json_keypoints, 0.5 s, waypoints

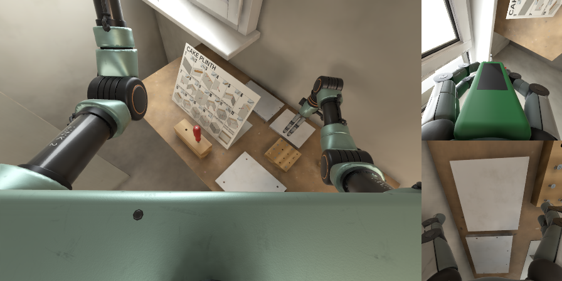R 553 -409 69, 0 0 -100, -70 71 0, 126, tips 0 -89 136, 12 87 138, -12 88 138. L 738 195 533, 68 -2 -73, -61 53 -59, 35, tips 0 26 145, 12 -26 146, -12 -26 146. Base. Camera 116 0 785, 42 0 -91, 1 -100 0
{"right": {"points": [553.1, -409.5, 189.1, 604.3, -461.2, 69.0, 501.4, -357.5, 69.3], "thumb": [0.0, -88.8, 136.4], "index": [11.5, 87.4, 138.1], "middle": [-11.5, 87.8, 137.6]}, "left": {"points": [655.5, 197.6, 620.0, 720.9, 209.4, 516.4, 754.4, 180.5, 548.8], "thumb": [0.0, 25.8, 144.7], "index": [11.5, -26.5, 146.0], "middle": [-11.5, -25.9, 145.8]}, "base": [0.0, 0.0, 0.000]}

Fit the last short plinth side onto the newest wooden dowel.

{"right": {"points": [554.8, -410.2, 132.9, 605.5, -462.3, 12.6, 503.5, -357.7, 13.1], "thumb": [0.0, -89.3, 136.8], "index": [11.5, 87.7, 137.7], "middle": [-11.5, 87.9, 137.5]}, "left": {"points": [655.4, 197.5, 620.9, 725.1, 205.5, 521.4, 749.8, 184.2, 545.2], "thumb": [0.0, -16.3, 121.6], "index": [11.5, 5.4, 133.9], "middle": [-11.5, 11.1, 126.9]}, "base": [-0.1, 0.0, 0.000]}
